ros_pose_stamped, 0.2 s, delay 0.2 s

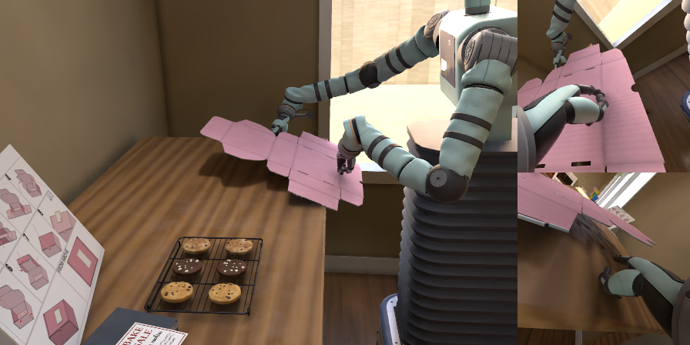R 597 -270 786, 14 28 -95, 44 85 31, 0, tips 28 66 79, 22 119 83, 4 33 53. L 367 55 793, 0 0 -100, -38 92 0, 0, tips 27 -66 79, 25 -92 102, 4 -34 54. Base. Camera 423 1488 1378, 13 -92 -37, -99 -12 -3
right_pose: {position: {x: 0.5967, y: -0.2700, z: 0.7865}, orientation: {x: 0.232, y: 0.960, z: 0.152, w: 0.035}}
right_gripper: {position: 0.0000}
right_thumb: {thumb_x: 0.0277, thumb_y: 0.0657, thumb_z: 0.0794}
right_index: {index_x: 0.0219, index_y: 0.1191, index_z: 0.0834}
right_middle: {middle_x: 0.0044, middle_y: 0.0333, middle_z: 0.0533}
left_pose: {position: {x: 0.3665, y: 0.0551, z: 0.7930}, orientation: {x: 0.194, y: -0.981, z: 0.000, w: 0.002}}
left_gripper: {position: 0.0000}
left_thumb: {thumb_x: 0.0275, thumb_y: -0.0656, thumb_z: 0.0790}
left_index: {index_x: 0.0245, index_y: -0.0923, index_z: 0.1018}
left_middle: {middle_x: 0.0045, middle_y: -0.0338, middle_z: 0.0536}
base: {forward: 0.0000, left: 0.0000, turn_left: 0.000}

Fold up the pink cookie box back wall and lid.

right_pose: {position: {x: 0.6031, y: -0.2169, z: 0.7866}, orientation: {x: 0.232, y: 0.960, z: 0.152, w: 0.034}}
right_thumb: {thumb_x: 0.0278, thumb_y: 0.0661, thumb_z: 0.0796}
right_index: {index_x: 0.0222, index_y: 0.1218, index_z: 0.0800}
right_middle: {middle_x: 0.0044, middle_y: 0.0333, middle_z: 0.0532}
left_pose: {position: {x: 0.3670, y: 0.0555, z: 0.7914}, orientation: {x: 0.194, y: -0.981, z: -0.001, w: 0.001}}
left_thumb: {thumb_x: 0.0274, thumb_y: -0.0655, thumb_z: 0.0790}
left_index: {index_x: 0.0241, index_y: -0.0921, index_z: 0.1019}
left_middle: {middle_x: 0.0045, middle_y: -0.0330, middle_z: 0.0542}
